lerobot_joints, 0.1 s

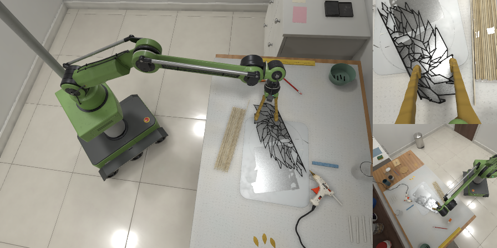R joints 42 65 100 -28 89 -90, 709 -766 21, -32 -36 -88, -74 67 0, 79. Torso joints 49. Camera 197 -999 1135, 15 38 -91, 80 -59 -11
{"j1.pos": 42.2, "j2.pos": 64.7, "j3.pos": 100.3, "j4.pos": -28.2, "j5.pos": 89.3, "j6.pos": -89.6, "grip.pos": 82, "t1.pos": 49.1}

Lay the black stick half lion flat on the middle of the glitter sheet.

{"j1.pos": 39.7, "j2.pos": 65.4, "j3.pos": 101.4, "j4.pos": -34.3, "j5.pos": 89.1, "j6.pos": -90.1, "grip.pos": 82, "t1.pos": 49.0}
